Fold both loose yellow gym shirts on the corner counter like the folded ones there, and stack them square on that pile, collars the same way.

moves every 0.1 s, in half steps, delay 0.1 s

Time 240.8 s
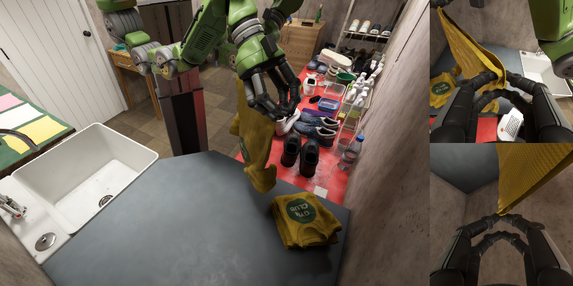C543 R530562338540572443586493550000t518491646i518507645m482506644r482495644e463565417 L520568408444558440419479555000t518508644i518492644m482495643r482505642e523592483

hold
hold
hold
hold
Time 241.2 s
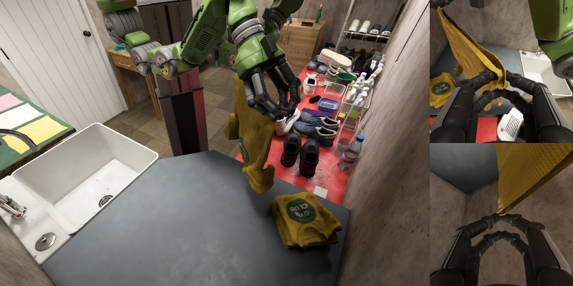C543 R530562338540572443586493550000t518491646i518507645m482506644r482495644e463565417 L520568408444558440419479555000t518508644i518492644m482495643r482505642e523592483

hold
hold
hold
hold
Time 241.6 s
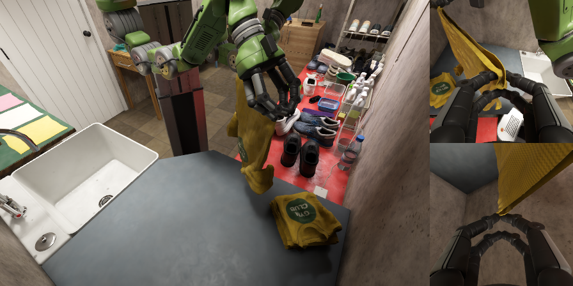C543 R530562338540572443586493550000t518491646i518507645m482506644r482495644e463565417 L520568408444558440419479555000t518508644i518492644m482495643r482505642e523592483

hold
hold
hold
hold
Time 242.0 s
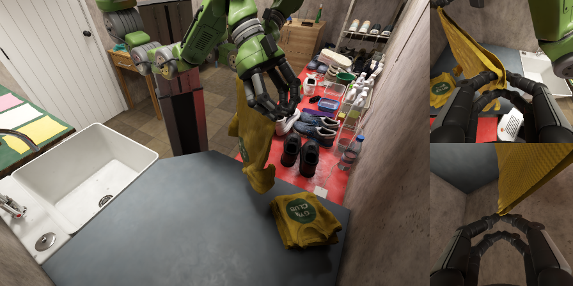C543 R530562338540572443586493550000t518491646i518507645m482506644r482495644e463565417 L520568408444558440419479555000t518508644i518492644m482495643r482505642e523592483

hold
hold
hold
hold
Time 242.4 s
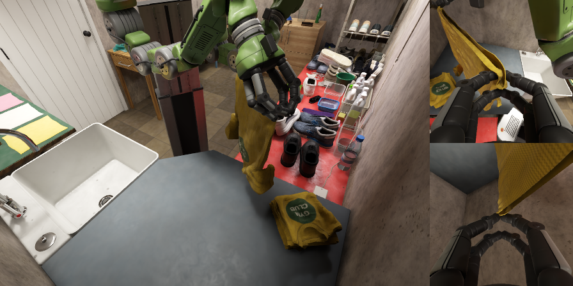C543 R530562338540572443586493550000t518491646i518507645m482506644r482495644e463565417 L520568408444558440419479555000t518508644i518492644m482495643r482505642e523592483

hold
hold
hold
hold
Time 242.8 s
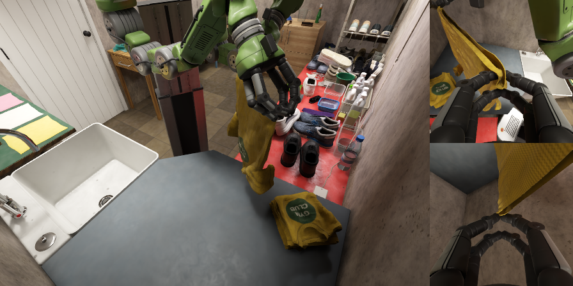C543 R530562338540572443586493550000t518491646i518507645m482506644r482495644e463565417 L520568408444558440419479555000t518508644i518492644m482495643r482505642e523592483

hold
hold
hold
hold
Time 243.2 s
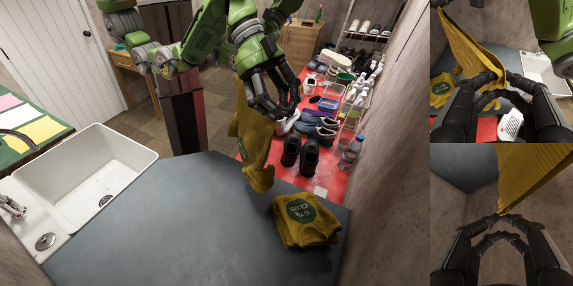C543 R530562338540572443586493550000t518491646i518507645m482506644r482495644e463565417 L520568408444558440419479555000t518508644i518492644m482495643r482505642e523592483

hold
R494520502 L493520503504500499500
R493540503503502501500 L489540504509498496500
R490550502505502502500 L486548503511498496500
